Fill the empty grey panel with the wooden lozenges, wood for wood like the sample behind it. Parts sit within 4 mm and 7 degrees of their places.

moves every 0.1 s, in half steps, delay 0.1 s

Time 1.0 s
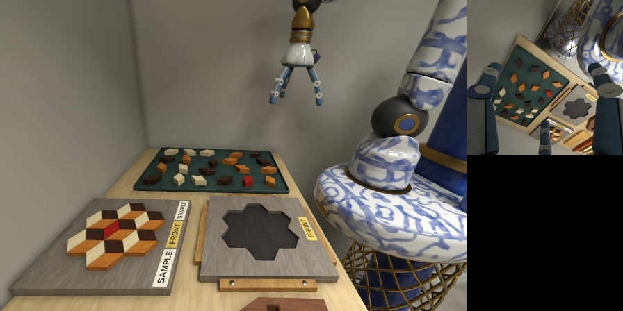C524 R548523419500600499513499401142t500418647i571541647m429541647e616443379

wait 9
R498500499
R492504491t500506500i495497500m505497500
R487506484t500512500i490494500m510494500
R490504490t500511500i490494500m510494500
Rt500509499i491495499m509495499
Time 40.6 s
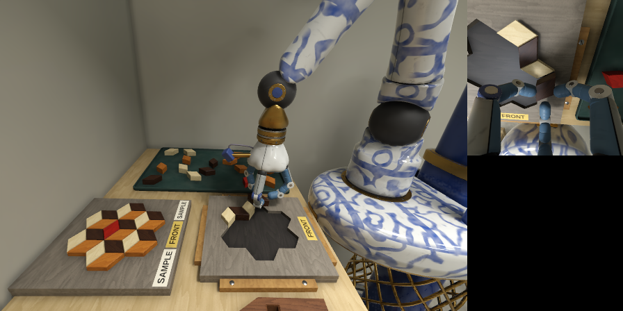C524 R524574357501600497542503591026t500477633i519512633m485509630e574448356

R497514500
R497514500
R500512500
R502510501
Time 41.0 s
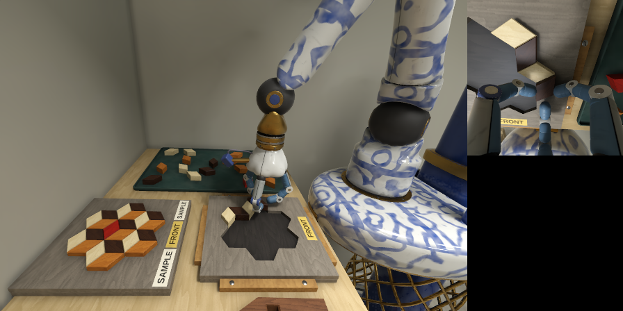C524 R524578357501600497542502591026t500477633i519512633m485509630e571449355

R500508500
hold
hold
hold
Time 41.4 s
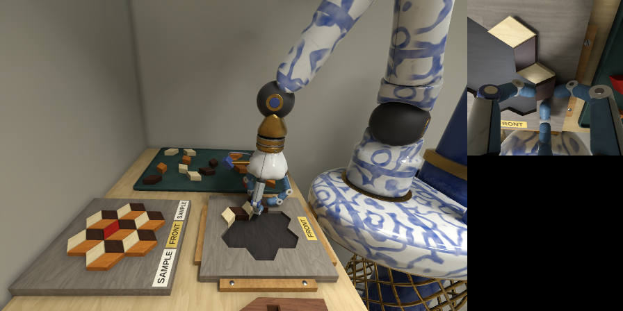C524 R524579357500600497542503591026t500477633i519512632m485509630e570449354

Rt500502499i499497499
Rt500500499i499500500
Rt500499500i501500500m499501500
Rt500498500i502501500m498501500
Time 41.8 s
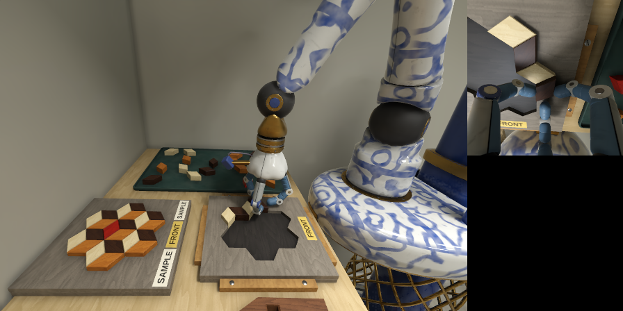C524 R524579357500600497542503591026t500476632i519513632m485509630e570449354

Rt500497500i503501500m497502500
Rt500497500i503502500m497502500
Rt500495500i505502500m493504501
Rt500497500m493504501
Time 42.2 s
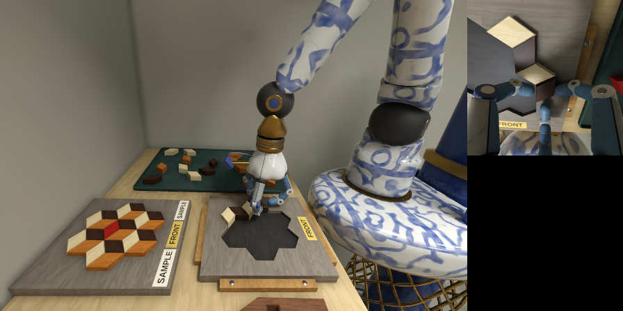C524 R524579357501600497542503591033t500473632i522514632m482511630e570449354

Rm494503502
hold
R502492501m498501501
R500478503
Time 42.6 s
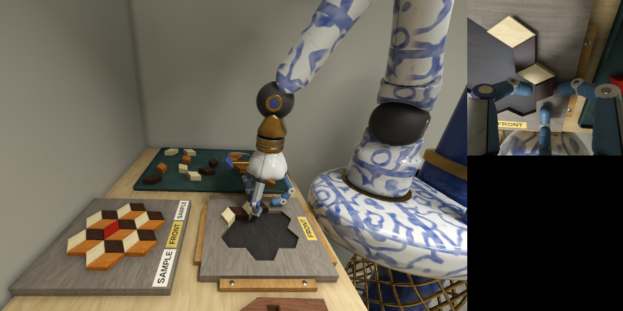C524 R524578357501600497542503591042t500470632i525515632m475514632e570449354

R504468511500498500500
R508464525500492500500
R514470550503484500500
R522482577503476500500
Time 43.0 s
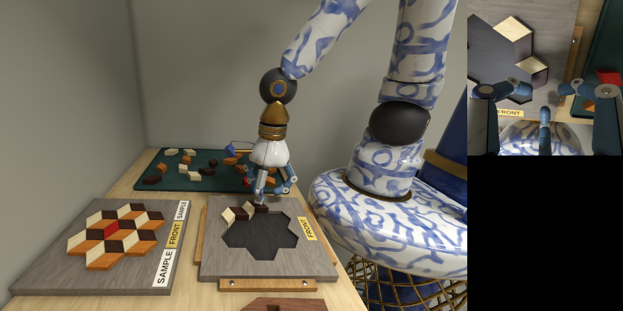C524 R526571364500600497536502593043t500470632i525515632m475515632e577446361

R527492597503468500500
R530498609503464500500
R533502615503464500500
R533508615503464500500
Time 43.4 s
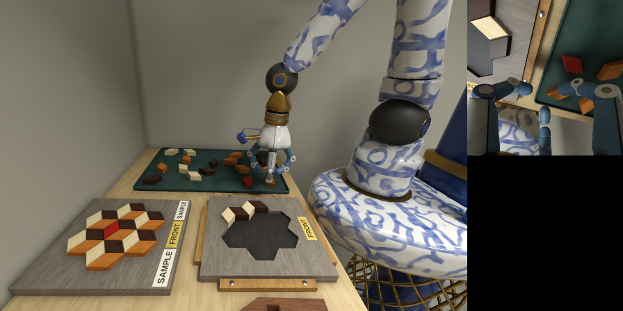C524 R531570383500600498514502599043t500470632i525515632m475515632e579444368

R532514609504464498500
R530520599504468498500
R522520577503476500500
R512516551503484500500
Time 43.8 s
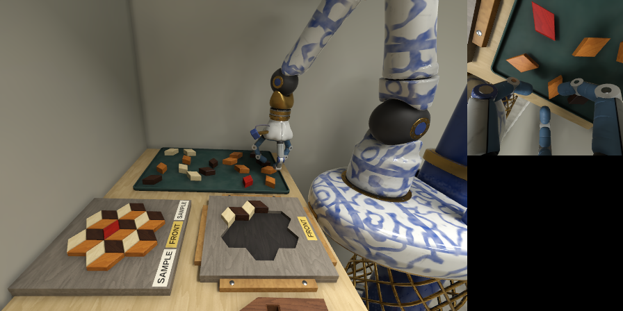C524 R539574407500600499488501599043t500470632i525515632m475515632e574446375

R506510528501490498500
R504504511
hold
hold
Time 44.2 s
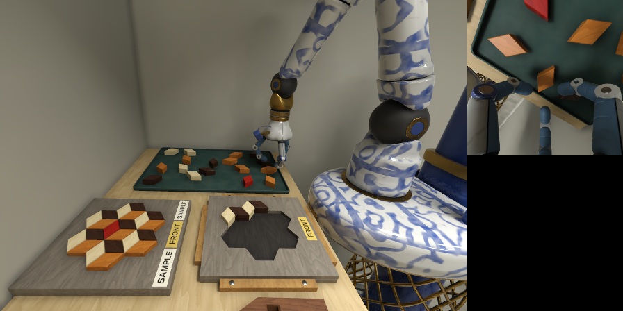C524 R539575411501600499483501599043t500470632i525515632m475515632e571447376

hold
R497512497502502501500e482506493
R494524498e470512496
R496524499500502500500
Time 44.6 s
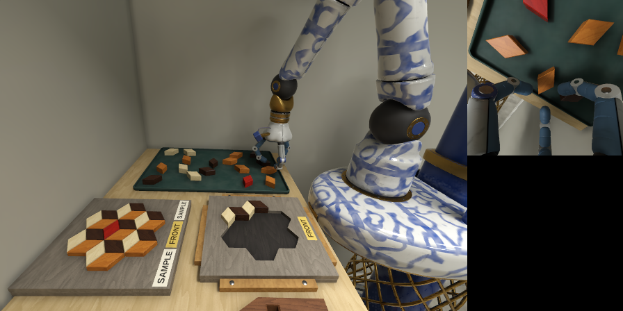C524 R539578410501600500484500599043t500470632i525515632m475515632e568448375

R500520500
hold
hold
R500500500
